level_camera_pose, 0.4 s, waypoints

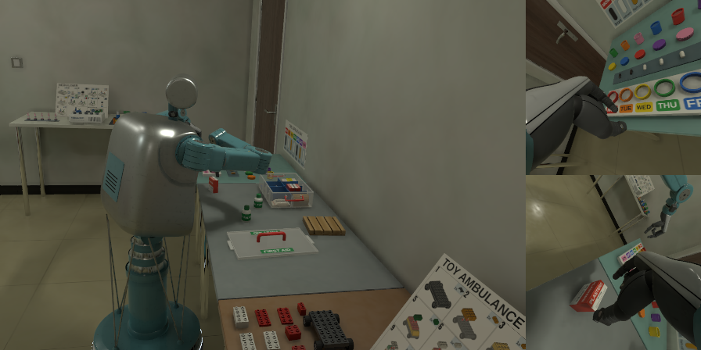R -198 604 1919, 18 98 10, -48 0 88, 48, tips 15 3 124, 15 90 126, 7 44 75. L -361 590 2386, 1 100 0, -67 1 -74, 12, tips 15 -28 124, 15 -66 126, 6 -43 74. Base. Camera 1482, 2 30 95, 100 -7 0
R451651730518598510452500588048t500500500i500500500m500500500 L410648846501600500433501426012t500500500i500500500m500500500 B500500500

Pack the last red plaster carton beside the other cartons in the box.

R451658730518598510452500588049m500500499 Li500501500
